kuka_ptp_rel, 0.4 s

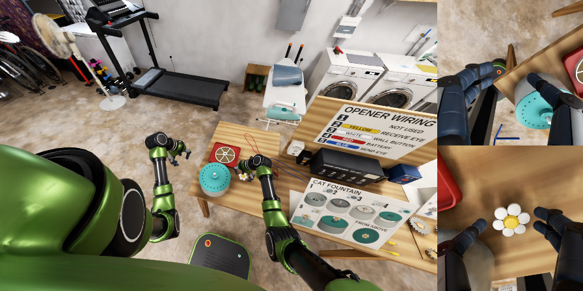R joints -19 14 77 36 -73 114, 541 2 32, 0 0 -100, -18 -98 0, 69, tips 0 -44 145, 12 42 146, -12 43 146. L joints 31 2 114 38 -99 121, 460 368 163, 0 0 -100, 77 -64 0, 49, tips 0 34 145, 12 -32 146, -12 -32 147. Torso joints 719. Base. Camera 104 24 896, 57 19 -80, 31 -95 0

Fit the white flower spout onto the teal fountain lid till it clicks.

R: PTP_REL {A1 0.08, A2 0.04, A3 -0.18, A4 0.05, A5 0.07, A6 -0.15}
R: GRIP(46.9)
R: SET_thumb({thumb_x 0.0, thumb_y 10.6, thumb_z 0.3})
R: SET_index({index_x 0.0, index_y -9.7, index_z 0.3})
R: SET_middle({middle_x 0.0, middle_y -9.8, middle_z 0.1})
L: GRIP(49.5)
